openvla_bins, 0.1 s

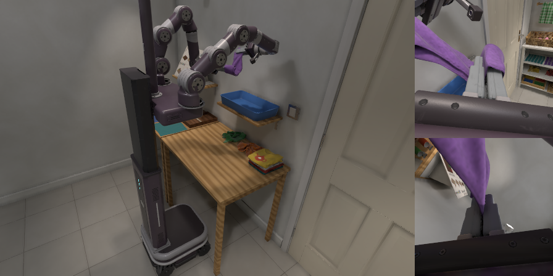R 194 -528 1413, -74 -13 66, -60 -31 -74, 7. L 131 -410 1364, 92 26 -30, -40 68 -61, 7. Base. Camera 951, 2 -86 -50

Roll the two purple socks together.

126 127 121 137 131 117 15 128 128 128 128 128 128 20 128 128 128
